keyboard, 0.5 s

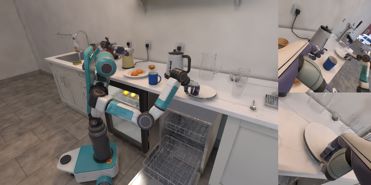R 318 478 855, 15 98 9, 85 -18 49, 11, tips 16 38 119, 21 63 122, 4 64 121, -13 65 120, -27 65 108. L -164 279 1275, 31 33 -89, -94 -3 -34, 93, tips 15 10 122, 21 -103 119, 4 -105 123, -13 -106 119, -28 -102 98. Camera 1232, -2 47 88, 100 5 0

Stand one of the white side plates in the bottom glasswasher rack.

R> a6 r2 s3 i6 l10 x11 index 0 -4 -1 middle 0 -4 -1 ring 0 1 0 little 0 -2 0
